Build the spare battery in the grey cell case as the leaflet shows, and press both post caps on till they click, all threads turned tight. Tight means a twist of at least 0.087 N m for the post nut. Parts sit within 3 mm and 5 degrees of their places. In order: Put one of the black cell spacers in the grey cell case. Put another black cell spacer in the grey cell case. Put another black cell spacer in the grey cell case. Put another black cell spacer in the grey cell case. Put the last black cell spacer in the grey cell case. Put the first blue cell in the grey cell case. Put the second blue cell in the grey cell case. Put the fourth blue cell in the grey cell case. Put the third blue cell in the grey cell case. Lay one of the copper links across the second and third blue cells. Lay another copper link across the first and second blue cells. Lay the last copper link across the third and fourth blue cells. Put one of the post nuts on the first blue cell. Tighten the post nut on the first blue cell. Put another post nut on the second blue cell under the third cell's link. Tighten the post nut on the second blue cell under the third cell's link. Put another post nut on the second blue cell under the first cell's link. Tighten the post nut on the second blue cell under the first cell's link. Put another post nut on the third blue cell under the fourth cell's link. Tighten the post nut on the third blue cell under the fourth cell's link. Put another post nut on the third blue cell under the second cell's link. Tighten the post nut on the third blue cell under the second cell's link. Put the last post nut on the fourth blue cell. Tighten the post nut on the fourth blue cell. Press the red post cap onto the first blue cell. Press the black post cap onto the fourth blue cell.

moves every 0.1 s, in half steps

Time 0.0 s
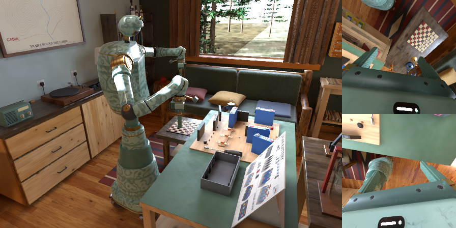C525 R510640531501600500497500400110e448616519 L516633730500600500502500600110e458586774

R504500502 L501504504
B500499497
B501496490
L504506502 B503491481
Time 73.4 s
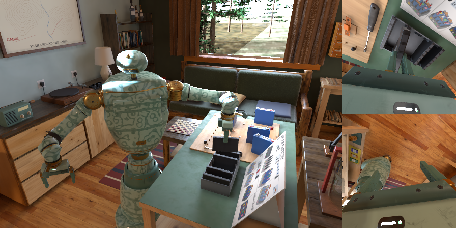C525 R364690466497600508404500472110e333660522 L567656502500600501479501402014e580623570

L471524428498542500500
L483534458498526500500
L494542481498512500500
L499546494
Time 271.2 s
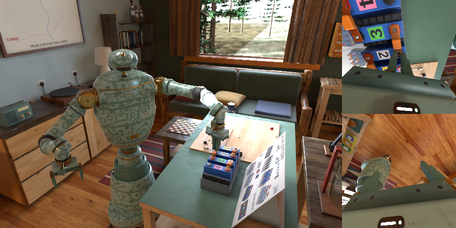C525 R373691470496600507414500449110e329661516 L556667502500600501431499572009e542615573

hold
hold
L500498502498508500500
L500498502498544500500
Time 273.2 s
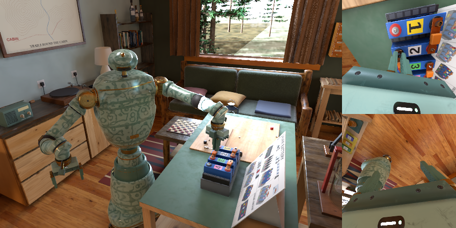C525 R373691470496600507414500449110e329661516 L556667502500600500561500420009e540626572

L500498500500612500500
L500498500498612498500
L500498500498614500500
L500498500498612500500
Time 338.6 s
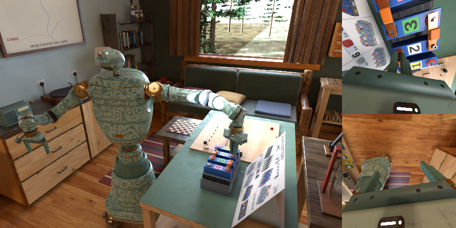C525 R298691536501600508401500516110e293661603 L577668493499600500446500584009e550616563

L495502507500608500500
L495502507502614500500
L495502507502614500500
L497502508500614500500
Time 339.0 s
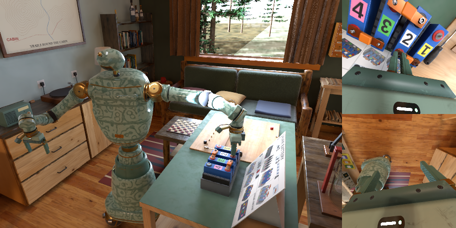C525 R298691536501600508401500516110e293661603 L576668493500600501524499597009e550617563

L497502508500614500500
L497502508502612500500
L497502508502614500500
L497502508500614500500
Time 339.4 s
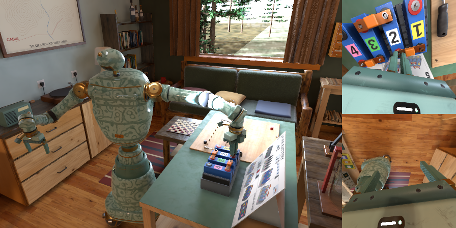C525 R298691536501600508401500516110e293661603 L576668493500600501587499549009e550617562

L497502508500614500500
L497502508500614500500
L497502508500612500500
L497502508500612500500
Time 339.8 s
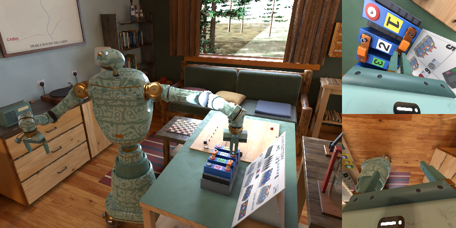C525 R298691537501600508401500516110e293661603 L577668493501600501596499470009e550617563

L497502508500612500500
L497502508500612500500
L497502508500614500500
L497502508500612500500e495510489
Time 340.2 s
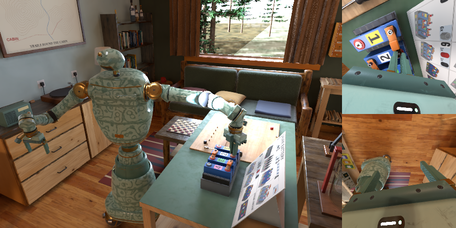C525 R298691537501600508401500516110e293661603 L577668493501600500544500410009e550618563

L497502508500614500500
L495502507500612500500
L495502509500612500500
L495502509500614500500
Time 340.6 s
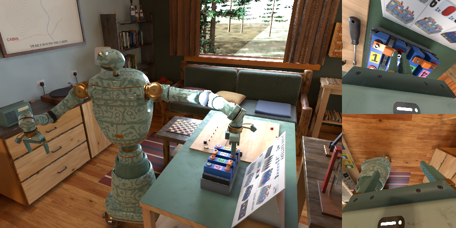C525 R298691536501600508401500516110e293661603 L577668493501600499465500406009e550617564

L495502509500614500500
L495502509500614502500
L495502509500614502500
L495502509500604500500
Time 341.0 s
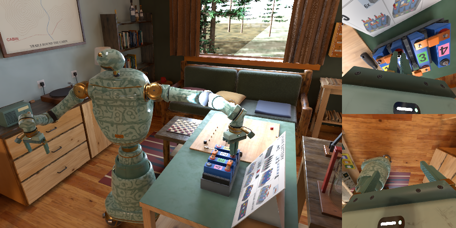C525 R298691536501600508401500516110e293661602 L577669493500600499408500461009e550617564

L495502509500566500500
L495502509500528502510
L495502509500506502503
hold
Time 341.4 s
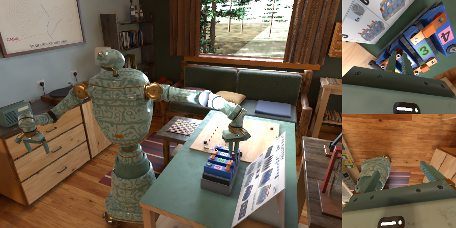C525 R298691537501600508401500516110e293661603 L576668493500600499402500480012e550617564

hold
hold
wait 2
L497492510
L497484510500492500500
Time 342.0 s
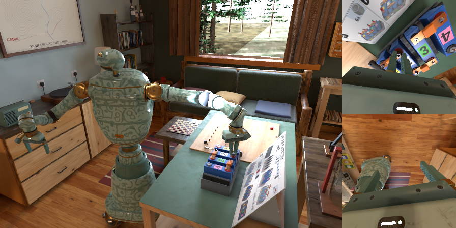C525 R298691537501600508401500516110e293661603 L576668493499600499402499480012e550617564

L497484510500456500500
L499494508500416500503
L501502508500394500500
L501504508500388500500
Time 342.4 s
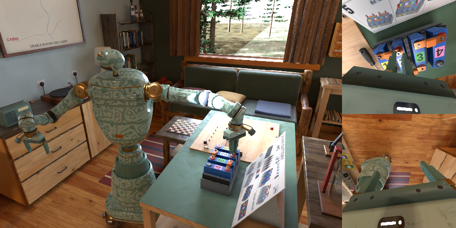C525 R298691537501600508401500516110e293661603 L576666493500600499424500435015e550617564

L499502508500388500500
L499502508498390500500
L499504506500390500500
L499502506500390502500
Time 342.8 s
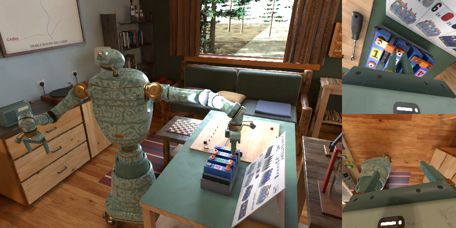C525 R298691537501600508401500516110e293661602 L576666493501600500494500400015e550616564

L499502506500390502500
L499502508500388500500
L499504508500388500500
L499502506498390500500
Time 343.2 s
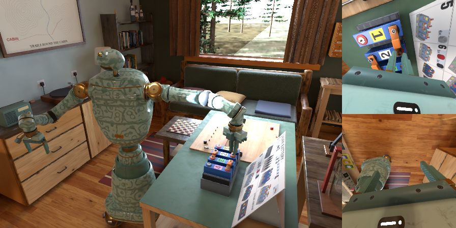C525 R298691537501600508401500516110e293661603 L576666493501600501568500427015e550617563

L499502506500390500500
L497502508500388500500
L497504506500390502500
L499502506500390500500
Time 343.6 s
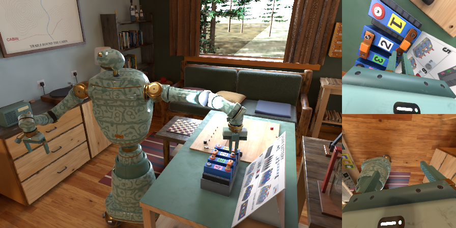C525 R298691537501600508401500516110e293661603 L576666493501600501600499498015e550617563

L499502506500390500500
L499502506500388500500
L499502506498390502500
L499502506498390502500
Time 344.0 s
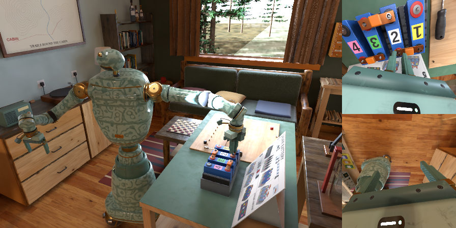C525 R298691537501600508401500516110e293661603 L576666493500600501571499570015e550617562

L499502506500388500500
L497502506500390500500
L497502506500390500500
L499500506500388500500
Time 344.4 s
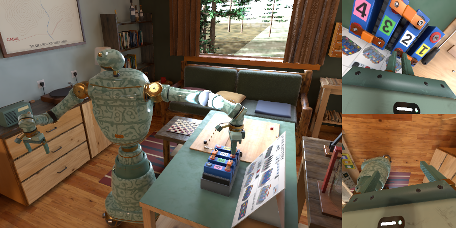C525 R298691537501600508401500516110e293661603 L576666493499600501499499600015e550616563

L499502504498388502500
L499504504498398500500
L499512506500428500500
L499518506500462500500
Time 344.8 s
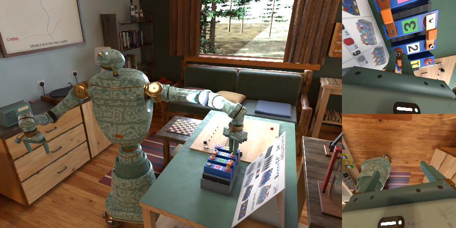C525 R298691537501600508401500516110e293661603 L576667493499600500434499575015e550616563

L499516504
hold
hold
L499500506500500500485
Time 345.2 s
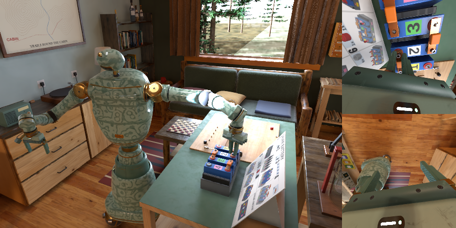C525 R298691537501600508401500516110e293661603 L576668493499600500430499571015e550616563

hold
hold
hold
L495502505500508500500
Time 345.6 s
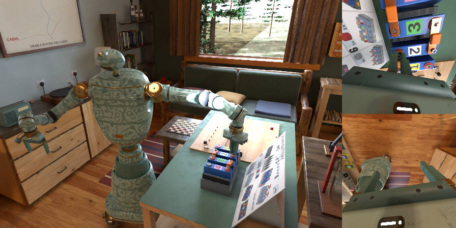C525 R298691536501600508401500516110e293661602 L577668493499600500430499571009e550616563

L495502505500546502500
L495502507500586502500
L495502507500608500500
L495502507500614500500
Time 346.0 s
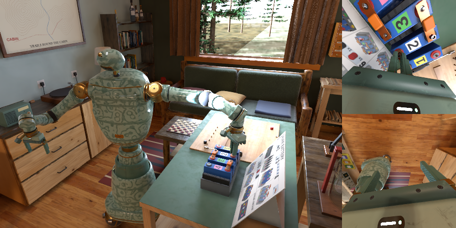C525 R298691536501600508401500516110e293661602 L576668493499600500474499596009e550616563

L495502507500614500500
L497502508500612500500
L497502508500614500500
L495502507502612500500
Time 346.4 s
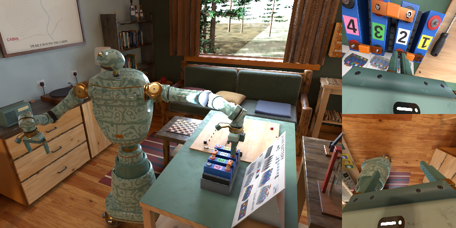C525 R298691536501600508401500516110e293661603 L577668493500600501552500586009e550617563

L495502507502614500500
L497502508500614500500
L497502508500614500500
L497502508500614500500
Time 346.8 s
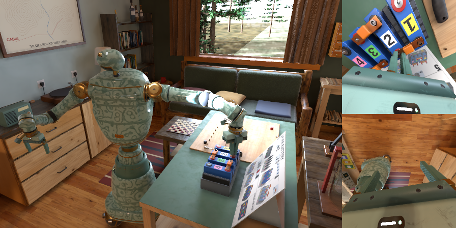C525 R298691537501600508401500516110e293661603 L577668493501600501598499521009e550617563

L497502508502614500500
L497502508500612500500
L497502508500614500500
L497502508500614500500
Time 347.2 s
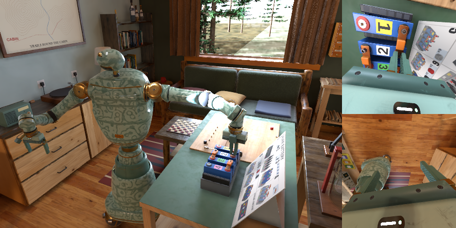C525 R298691537501600508401500516110e293661603 L577669493501600500582499443009e550617563

L497502508500612500500e496510487
L497502508500614500500
L495502507500614500500
L495502507500612500500
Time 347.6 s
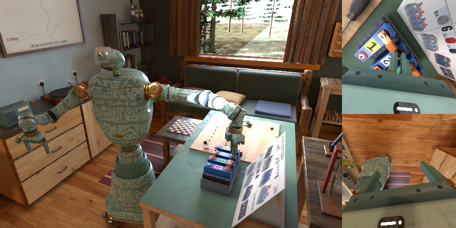C525 R298691537501600508401500516110e293661603 L577669493501600500515500401009e550617564

L495502507500612500500
L495502507500612500500
L495502509500614500500
L495502509500612500500
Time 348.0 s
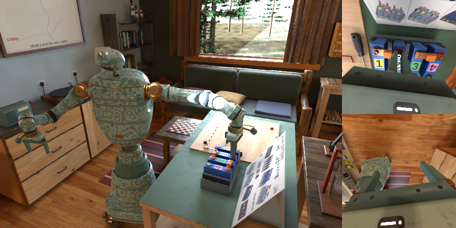C525 R298691536501600508401500516110e293661602 L577669493501600499439500421009e550617564

L495502509500614502500
L495502509500606502500
L495502509500568500500
L495502509500526500510
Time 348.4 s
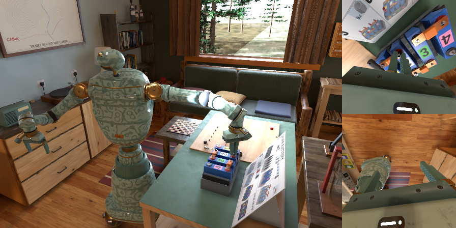C525 R298691536501600508401500516110e293661603 L577669493500600499402500478009e550617564

L495502509500506502503
hold
hold
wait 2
L497492508
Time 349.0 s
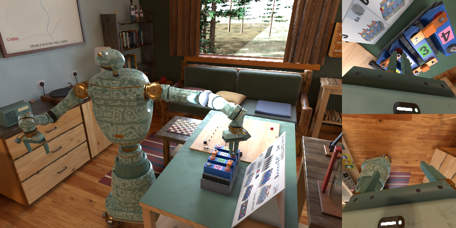C525 R298691537501600508401500516110e293661603 L576669493499600499402499481012e550617564

L497484508500492500500
L497486508500454500500
L499496508500414500504
L501502508500392500500
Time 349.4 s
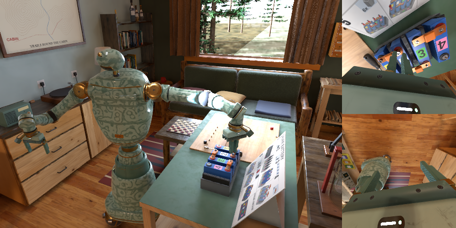C525 R298691537501600508401500516110e293661603 L576666493500600499413500452016e550617563

L499502508500390500500
L499502508498388500500
L499502508498390500500
L499502508500390502500
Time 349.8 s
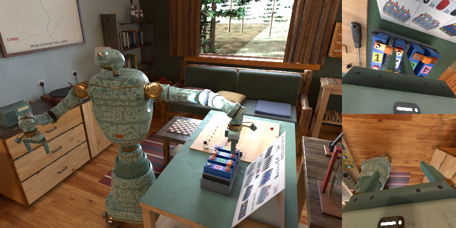C525 R298691537501600508401500516110e293661602 L576666493501600499475499403016e550616564

L499502506500390502500
L499504506500388500500
L499502508500388500500
L499502508500388500500
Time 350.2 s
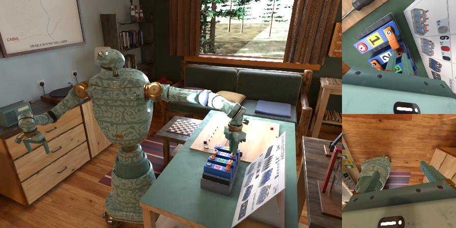C525 R298691537501600508401500516110e293661603 L576666493501600500552500415016e550616564

L499502506500390500500
L499504506500390502500
L499504506500390502500
L499502506500388500500
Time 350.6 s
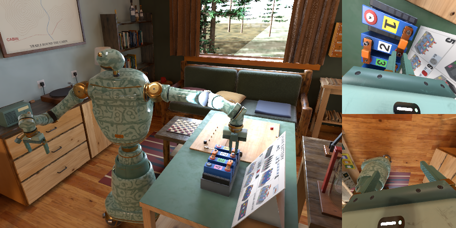C525 R298691537501600508401500516110e293661602 L576666493500600501598500478016e550617563

L499502506500390500500
L499502506500390500500
L499502508500390500500
L497502506498390500500
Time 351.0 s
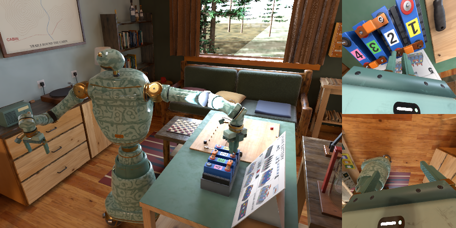C525 R298691537501600508401500516110e293661603 L576666493500600502584499555016e550617562

L497502506498390500500
L499502506500390502500
L499502506500388502500
L498502504500390500500
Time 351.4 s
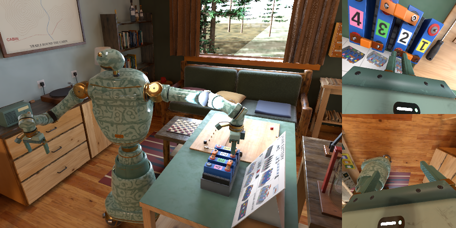C525 R298691537501600508401500516110e293661603 L576666493499600501518499598016e550617563

L499500504500390500500
L499502504498390500500
L499504506498398500500
L499512506500426500500
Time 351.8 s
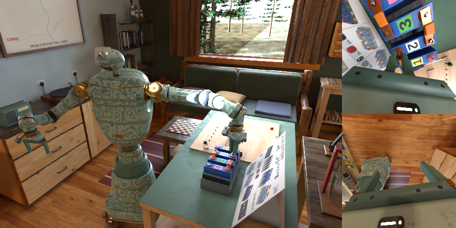C525 R298691537501600508401500516110e293661603 L576666493499600500444499583016e550616563

L499520506500462500500
L499518504500486500500
hold
hold
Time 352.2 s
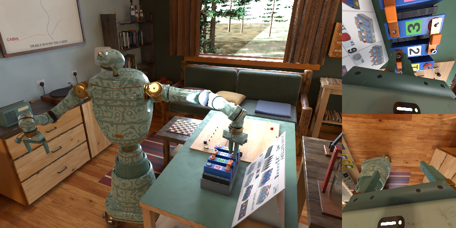C525 R298691537501600508401500516110e293661603 L576669493499600500430499571016e550616563

L499500506498502500484
hold
hold
hold
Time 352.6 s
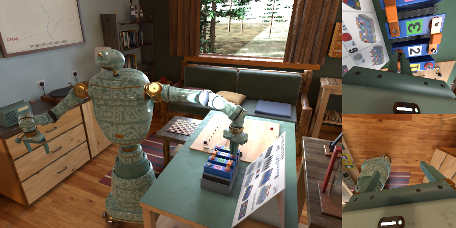C525 R298691536501600508401500516110e293661602 L577669493499600500430500572009e550616564

L495502505500508502500
L495502505500544502500
L495502505500586500500
L495502507500608500500
